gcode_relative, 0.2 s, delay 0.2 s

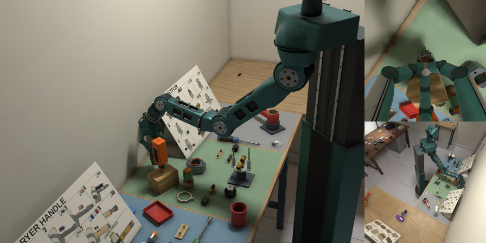R 427 -456 109, 0 0 -100, -78 62 0, 10, tips 0 -12 152, 12 7 152, -12 7 152. Base. Camera 878 966 1134, -33 -79 -52, -90 43 -8

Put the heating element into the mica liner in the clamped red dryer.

G91 G1 X0.0 Y-0.1 Z1.3 A0.0 B0.0 C0.0 S0.0
